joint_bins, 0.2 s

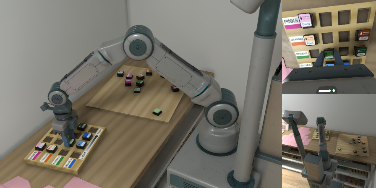R joints -25 43 5 86 -5 52 19, 575 277 41, 1 0 -100, 22 -97 0, 32. Torso joints 505. Base. Camera -219 945 877, 46 -70 -54, -85 -52 -5

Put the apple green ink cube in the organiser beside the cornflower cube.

128 129 128 127 128 128 128 47 128 128 128 128
